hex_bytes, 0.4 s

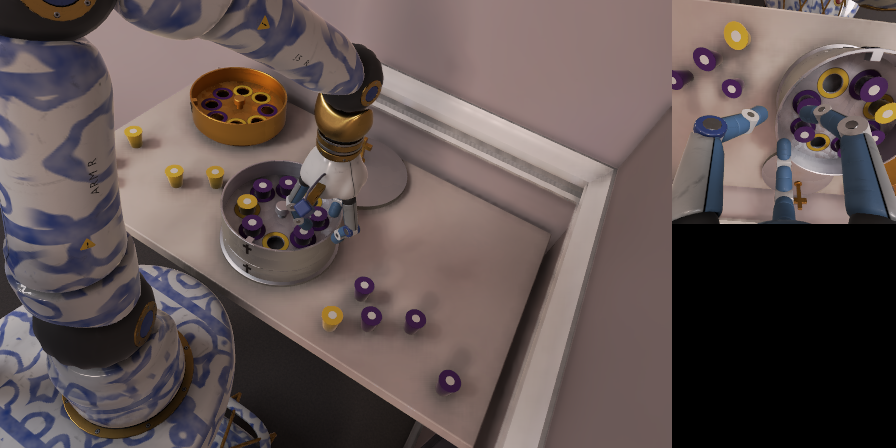R 62 541 451, 2 100 -2, -57 2 82, 41, tips 0 -29 147, 25 14 147, -25 14 147. Base. Camera 664, 11 77 63, 99 -14 0

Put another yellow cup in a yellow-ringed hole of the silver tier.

9A944295D7D27F3808B3B800800800800800800800800800800800800
